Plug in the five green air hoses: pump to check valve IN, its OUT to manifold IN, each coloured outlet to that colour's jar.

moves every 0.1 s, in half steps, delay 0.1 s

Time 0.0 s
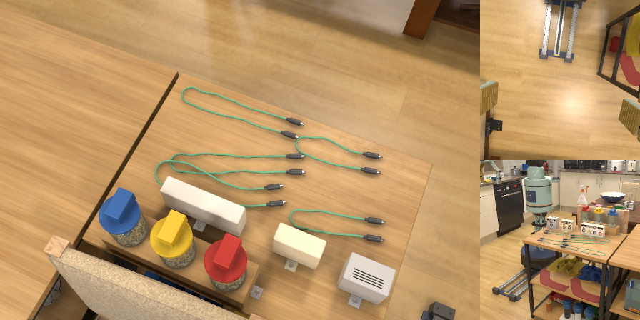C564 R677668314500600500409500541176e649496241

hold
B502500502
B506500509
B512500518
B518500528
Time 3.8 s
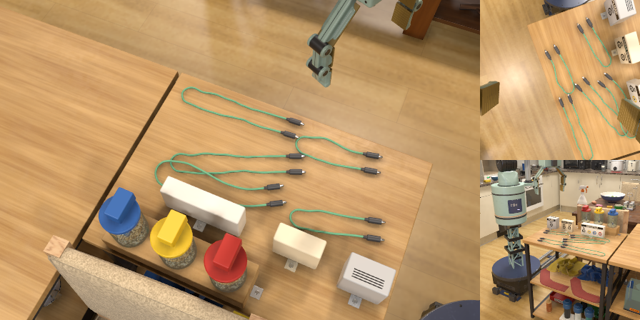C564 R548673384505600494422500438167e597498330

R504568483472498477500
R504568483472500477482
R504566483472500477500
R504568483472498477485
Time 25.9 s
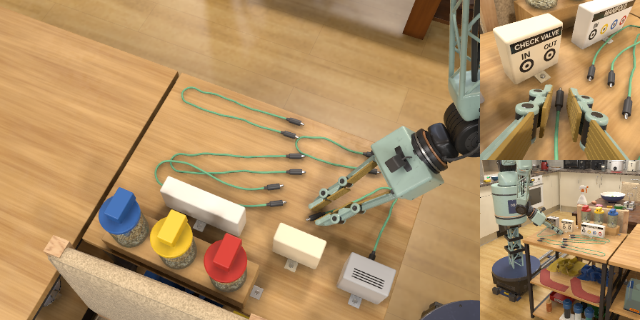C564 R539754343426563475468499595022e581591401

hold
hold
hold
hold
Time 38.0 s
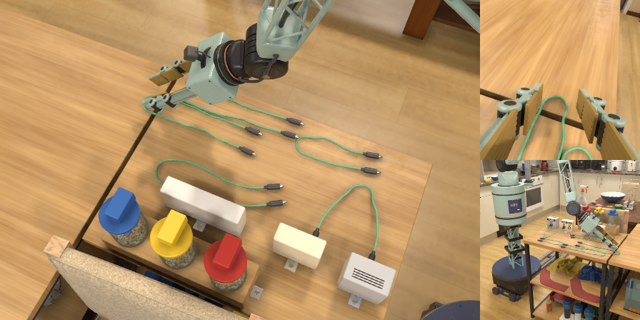C564 R446746414424563515518498598056e544584369

R531492441498460505500
R530492443498460505500
R531492441496460506500
R531494442495458504500
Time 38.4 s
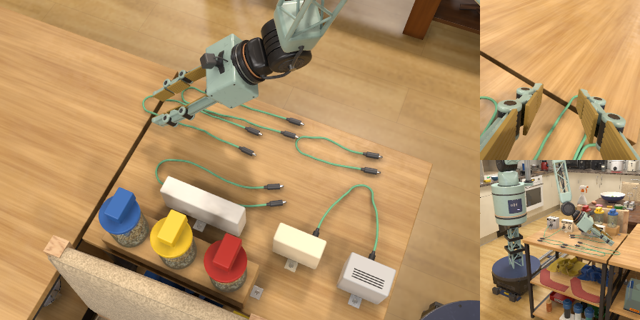C564 R452743402420560496493497600056e549583373

R531494441495458504500
R529494441495460504500
R528494444495462504500
R524494450495464504500
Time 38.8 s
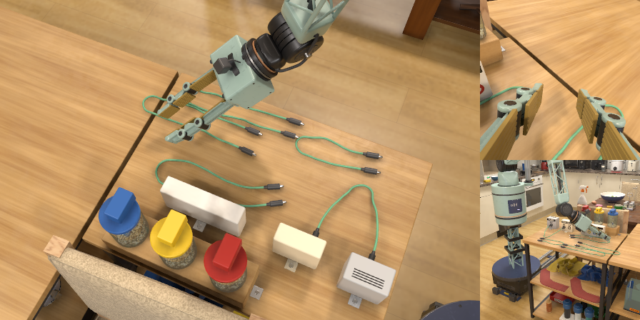C564 R458742390423558474467498594056e553584378

R520494461495470504500
R516496471496478502500
R509498485
R502500495498494501500
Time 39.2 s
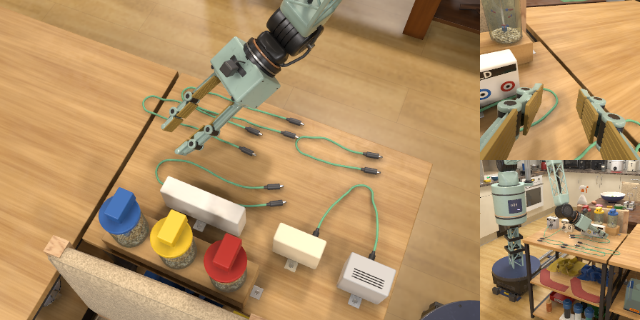C564 R462741383428556460451498587056e555585380

hold
hold
R493504499497490499460
R486512498497482499460
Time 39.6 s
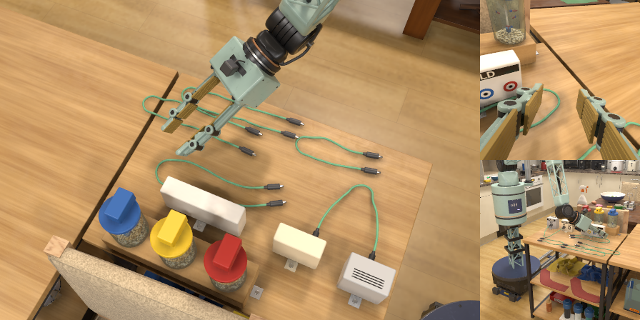C564 R462741382428556458449499586056e555586380

R479520496499472498460
R476520495500468500465
R472520497500466500500
R473522494501466502500
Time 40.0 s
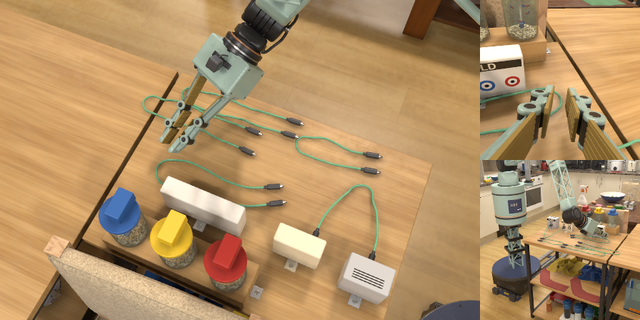C564 R457744382440556444432501573014e552596381

R474522492501468502500
R474524492499470503500
R477526488499478503500
R482528484499488503500
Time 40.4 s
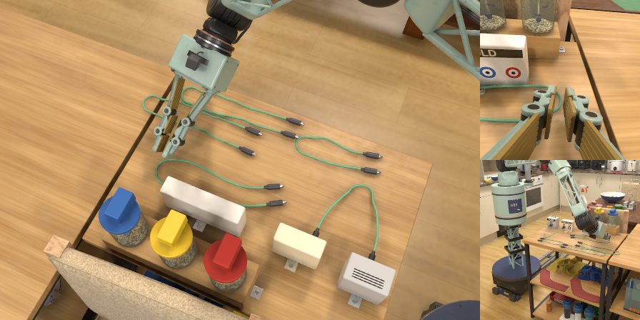C564 R452749381455556430416501554013e546613380

R486522482
R490518487501502502500
R494512492
R495508493
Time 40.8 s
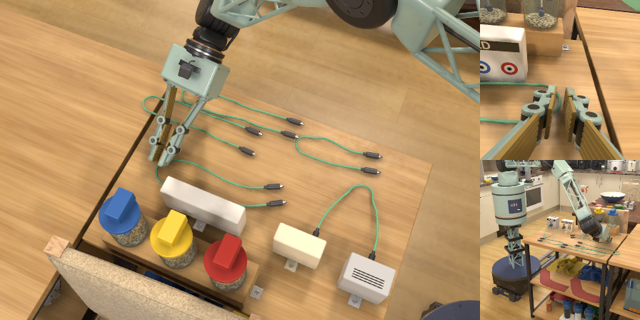C564 R449753377458556429414500551013e543622379

hold
R499502498500500500500
hold
hold
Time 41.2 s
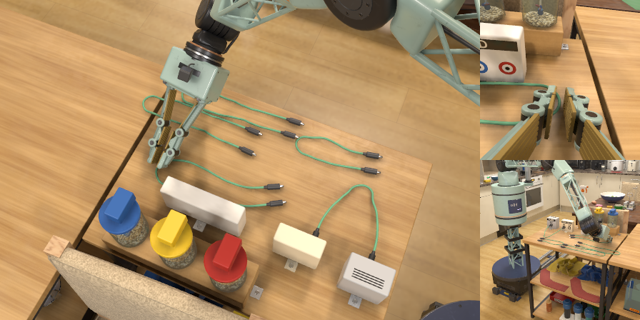C564 R449754377457556429414500552013e543622378

R500500500500500500486
R500500500
hold
hold
hold
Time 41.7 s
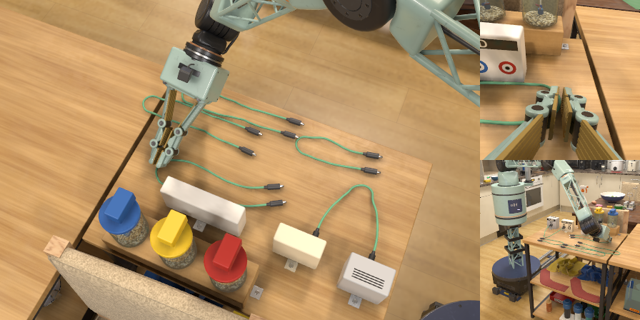C564 R449754377457556429414500552004e543622378

hold
hold
hold
hold
R500496524500504500500
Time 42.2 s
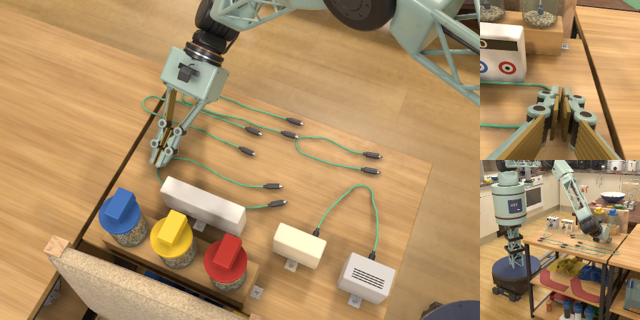C564 R449754377457556429414500552003e543622378

R496490550500510500500
R487490575500516500500
R476494585501518502500
R456498583501518502500
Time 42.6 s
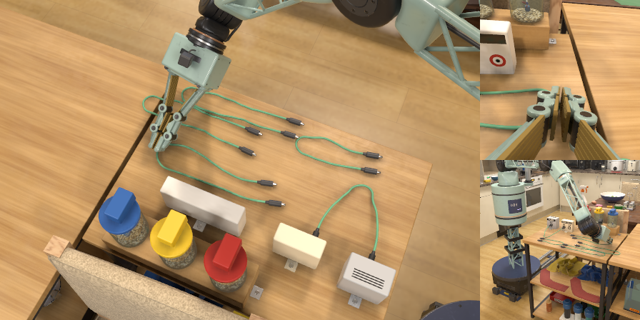C564 R447753388453556432418501558003e546624381

R436500574501520502500
R423504558502518504500
R421504548502516504500
R433504536501514506500
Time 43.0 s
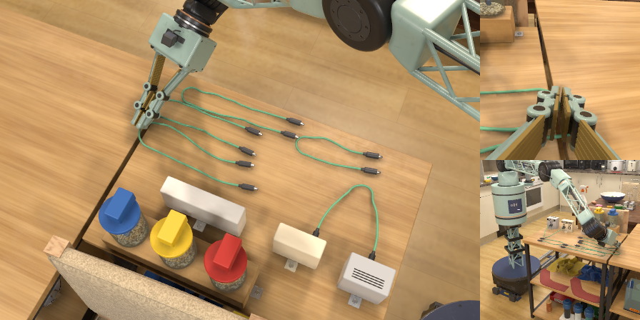C564 R435753402448557437424502565003e547639383

R452504525501512506500
R473502514
hold
hold
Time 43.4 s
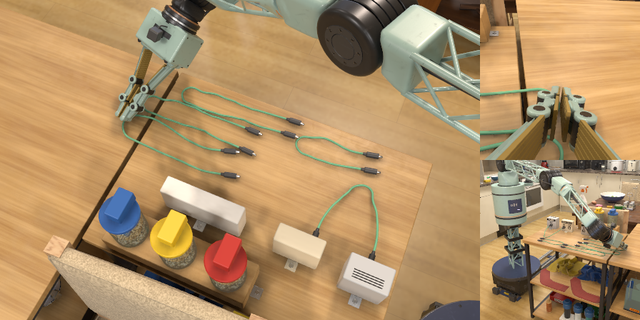C564 R426753407443556440427500569003e546652381

R500500500500502500500
hold
R500498500
R500498500500500500517
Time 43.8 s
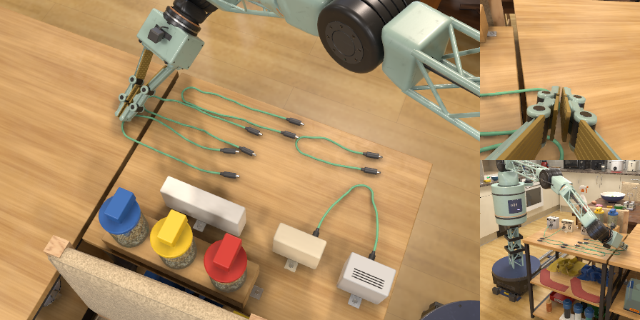C564 R426753407442556441428500570003e546650381

hold
hold
hold
R502496499500500500535
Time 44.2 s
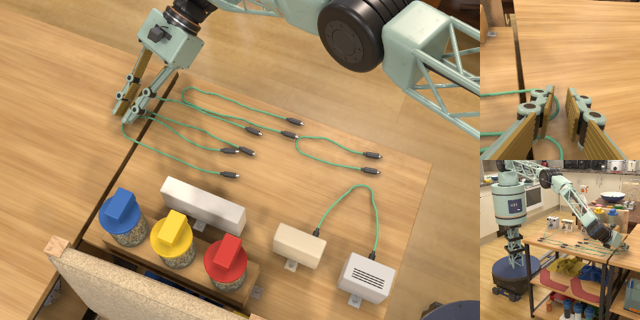C564 R426753407442556441428500570020e546650381

R508474499500496500500
R523452497500490500500
R554448489502478499500
R586460482501468497500
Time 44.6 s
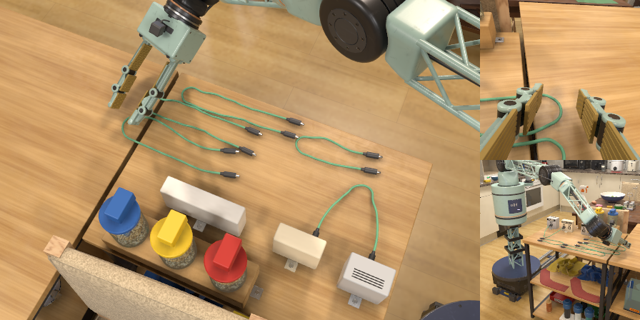C564 R429747406444556438426499567056e547645382

R604468478501460497500
R605470476500456496500
R602474475500456496500
R601478475500456496500
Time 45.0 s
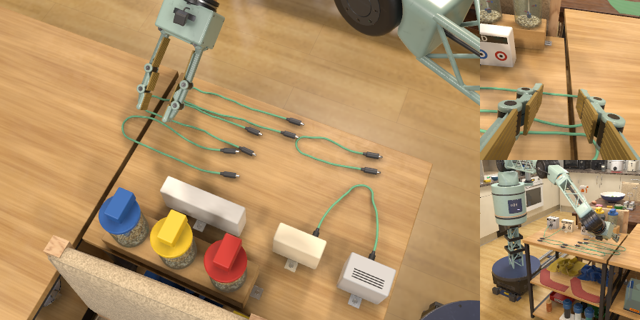C564 R450740402462557428411498546055e550634385

R597484477500454496500
R591488478498454496500
R588492477498454496500
R585496476500454496500
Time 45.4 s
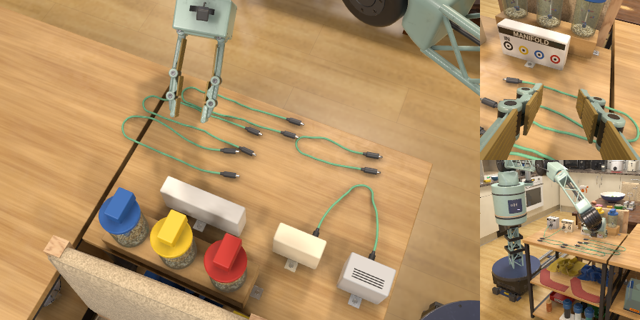C564 R469737397483559421402498519055e551630386

R581498475500456496500
R580500478500456496500
R580504478500456496500
R579506476503454497500
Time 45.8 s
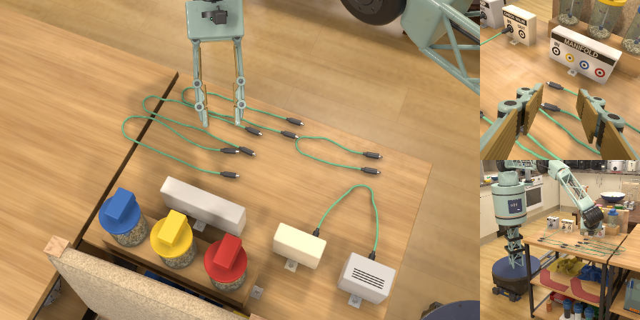C564 R486736392507559420400499491055e549627385

R577504477503454497500
R577502477503456497500
R578506479503456497500
R577504477501456497500
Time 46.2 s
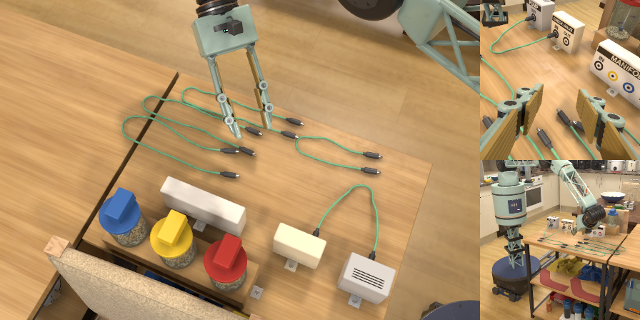C564 R503738387529561426407499463055e546620381

R575504478503456497500
R577504477504456498500
R578504479504456498500
R577504477504456498500
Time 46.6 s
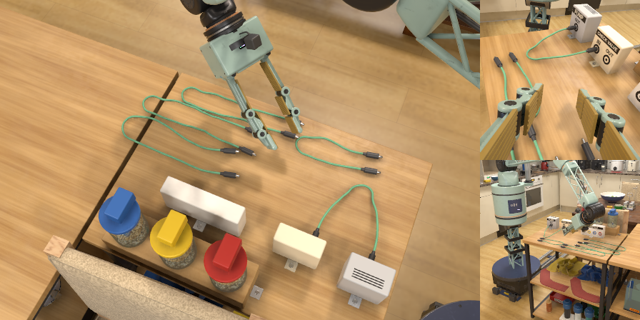C564 R519738383548561438422498438056e542609375

R575504478504456498500
R577502477504456498500
R577504477504456498500
R576504480503456501500
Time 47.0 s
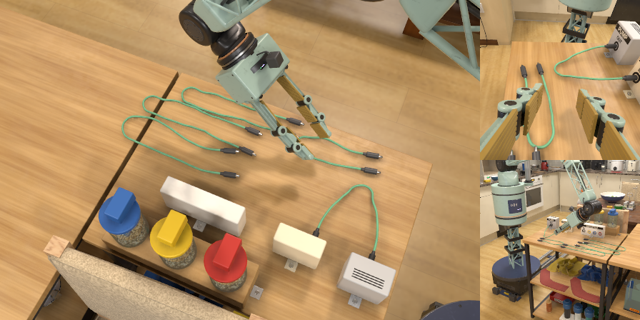C564 R535739378564562455443499418055e538597368

R575502478503458501500
R572502479503462501500
R554502483502470499500
R536502488502478499500
